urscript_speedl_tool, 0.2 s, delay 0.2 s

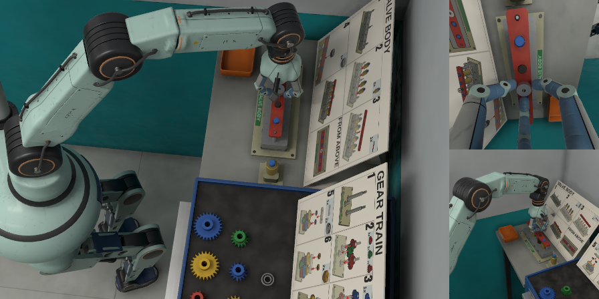R 79 1346 760, 0 100 0, -75 1 66, 31, tips 0 -24 146, 20 12 146, -20 12 146. Base. Camera 1458, -4 91 41, 100 4 0

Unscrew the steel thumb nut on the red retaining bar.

speedl(in_tool([0.001, 0.002, -0.001, 0.00, 0.01, 2.07]), a=5)
rq_move(198)
set_thumb([0.000, 0.000, 0.000])
set_index([0.000, 0.000, 0.000])
set_middle([0.000, 0.000, 0.000])
set_base([0.000, 0.000, 0.00])
